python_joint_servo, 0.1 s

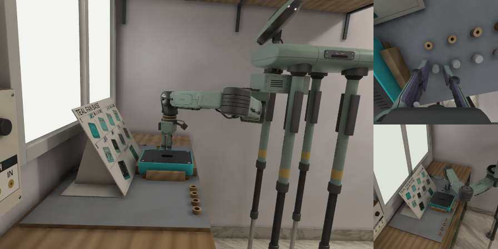R joints -68 101 89 125 81 85 138, 617 33 800, 0 0 -100, -26 -97 0, 33. Torso joints 586. Base. Camera 600 1152 1144, -5 -98 -19, -100 4 6
arm.servo_j([-1.187, 1.754, 1.547, 2.182, 1.406, 1.483, 2.414])
arm.gripper.move(0.033)
torso.move(0.586)
base.move(0.000, 0.000, 0.000)

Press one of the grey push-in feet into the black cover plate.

arm.servo_j([-1.188, 1.754, 1.548, 2.182, 1.406, 1.482, 2.415])
